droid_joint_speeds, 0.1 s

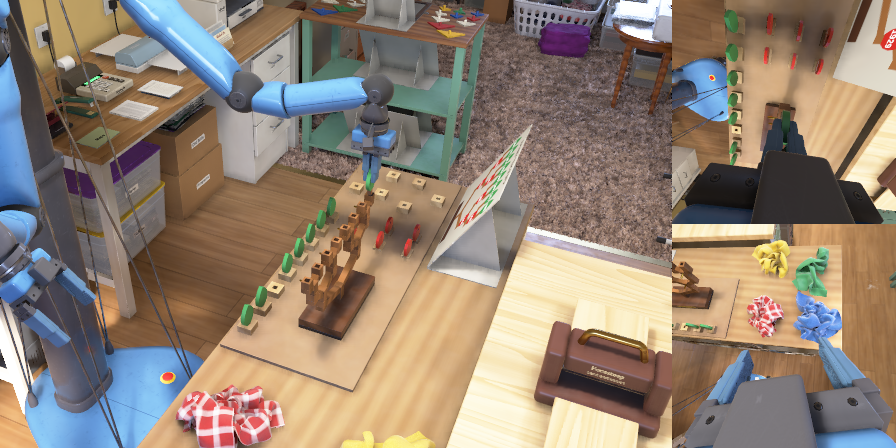R joints 55 0 130 39 -109 -50, 390 -428 344, 61 16 -78, 26 -97 0, 94. L joints 10 42 63 1 -105 80, 656 316 282, 0 -2 -100, 100 0 0, 9. Torso joints 842. Base. Camera 1135 -1088 1204, -30 75 -59, 92 39 3

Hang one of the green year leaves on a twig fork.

[-0.01, 0.00, 0.01, -0.01, 0.00, 0.01, 0.00, 0.11, 0.05, -0.22, 0.19, 0.14, -0.08, 0.99, 0.000, 0.000, 0.000, 0.00]
